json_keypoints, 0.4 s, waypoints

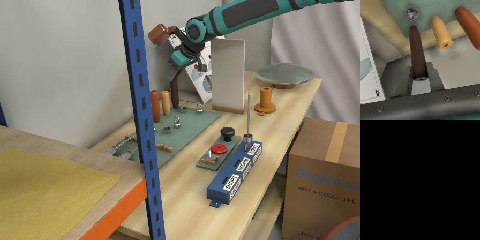R 865 87 139, 60 7 -80, -11 99 1, 28. Camera -19 897 545, 66 -61 -44, -70 -71 -6
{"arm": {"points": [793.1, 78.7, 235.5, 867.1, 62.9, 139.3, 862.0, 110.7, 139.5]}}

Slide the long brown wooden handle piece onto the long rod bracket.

{"arm": {"points": [754.7, 89.2, 297.8, 827.1, 86.4, 201.6, 825.0, 106.7, 201.6]}}
